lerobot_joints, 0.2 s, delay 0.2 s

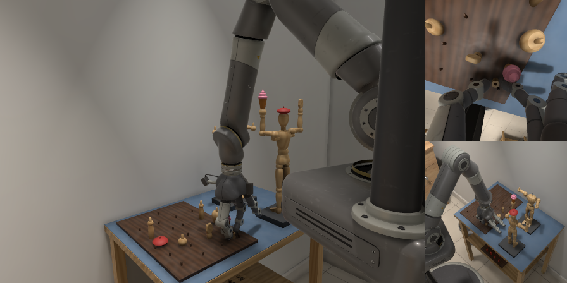R joints -19 37 0 128 -5 17 70, 440 132 37, 0 0 -100, 58 -82 0, 23, tips 0 -25 175, 30 120 161, 0 21 177, -30 120 162. Torso joints 791. Camera -278 472 454, 91 -36 -19, -37 -93 -3
{"j1.pos": -18.9, "j2.pos": 36.8, "j3.pos": 0.3, "j4.pos": 128.3, "j5.pos": -5.0, "j6.pos": 17.4, "j7.pos": 69.9, "grip.pos": 15, "thumb_x.pos": 0.0, "thumb_y.pos": -25.2, "thumb_z.pos": 175.2, "index_x.pos": 30.3, "index_y.pos": 120.2, "index_z.pos": 161.0, "middle_x.pos": 0.0, "middle_y.pos": 21.1, "middle_z.pos": 177.3, "ring_x.pos": -30.3, "ring_y.pos": 119.6, "ring_z.pos": 161.5, "t1.pos": 791.4}

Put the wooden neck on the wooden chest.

{"j1.pos": -19.0, "j2.pos": 37.3, "j3.pos": 0.2, "j4.pos": 128.3, "j5.pos": -4.8, "j6.pos": 16.8, "j7.pos": 70.1, "grip.pos": 18, "thumb_x.pos": 0.0, "thumb_y.pos": -27.4, "thumb_z.pos": 175.5, "index_x.pos": 30.3, "index_y.pos": 125.3, "index_z.pos": 156.1, "middle_x.pos": 0.0, "middle_y.pos": 24.5, "middle_z.pos": 178.2, "ring_x.pos": -30.3, "ring_y.pos": 124.6, "ring_z.pos": 157.5, "t1.pos": 791.4}
